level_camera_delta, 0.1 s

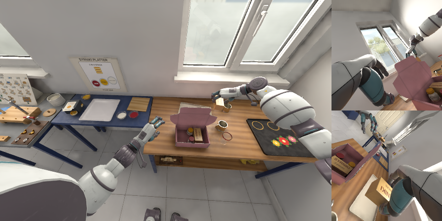R 392 569 598, -8 93 36, -96 -16 21, 51, tips 22 18 153, 30 88 154, 6 89 154. L -38 587 379, 48 58 66, -33 82 -47, 61, tips 21 -17 153, 30 -98 155, 6 -99 155. Base. Head 11 48. Camera 802, 0 75 66, 100 0 0

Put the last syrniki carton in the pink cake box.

R508467455499498501485t502522497i500487497m500493498 L500500500500500500500t500500500i500500500 B500500500
